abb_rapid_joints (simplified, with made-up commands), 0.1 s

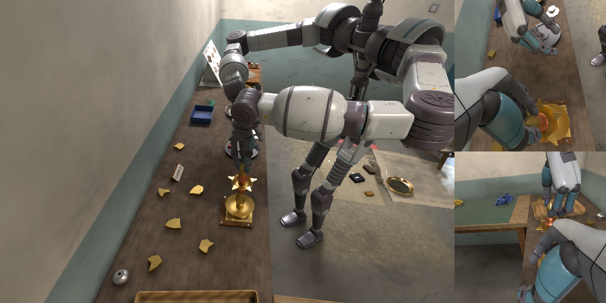R joints 83 45 -91 109 98 -36 18, 545 48 222, -43 40 -81, 69 73 -1, 29, tips 21 24 153, 22 92 155, 9 54 93. L joints 97 43 -93 90 98 -74 -50, 698 188 257, 4 37 -93, 8 93 37, 19, tips 23 -35 153, 34 -74 154, 9 -75 154. Torso joints 551. Base. Camera 1062 763 839, -36 -70 -61, -90 43 4
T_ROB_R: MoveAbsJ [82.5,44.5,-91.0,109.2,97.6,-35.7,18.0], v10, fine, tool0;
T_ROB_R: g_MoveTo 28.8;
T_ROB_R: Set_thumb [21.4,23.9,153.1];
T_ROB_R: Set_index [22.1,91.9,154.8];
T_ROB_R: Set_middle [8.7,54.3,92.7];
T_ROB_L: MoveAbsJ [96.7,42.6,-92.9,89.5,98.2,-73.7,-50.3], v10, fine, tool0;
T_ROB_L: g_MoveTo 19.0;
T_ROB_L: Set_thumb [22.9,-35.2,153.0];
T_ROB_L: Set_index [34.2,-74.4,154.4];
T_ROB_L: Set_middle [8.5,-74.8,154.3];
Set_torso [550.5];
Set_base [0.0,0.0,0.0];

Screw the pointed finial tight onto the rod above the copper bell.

T_ROB_R: MoveAbsJ [82.6,44.5,-90.9,109.2,97.6,-35.7,18.1], v10, fine, tool0;
T_ROB_R: g_MoveTo 28.7;
T_ROB_R: Set_thumb [21.5,23.5,153.1];
T_ROB_R: Set_index [22.1,91.7,154.8];
T_ROB_R: Set_middle [8.7,54.4,92.9];
T_ROB_L: MoveAbsJ [96.4,41.6,-92.3,88.5,100.1,-77.3,-63.4], v40, fine, tool0;
T_ROB_L: g_MoveTo 4.0;
T_ROB_L: Set_thumb [22.7,-64.2,143.0];
T_ROB_L: Set_index [31.6,-61.3,149.5];
T_ROB_L: Set_middle [7.8,-61.4,148.2];
Set_base [-0.1,-0.2,0.0];
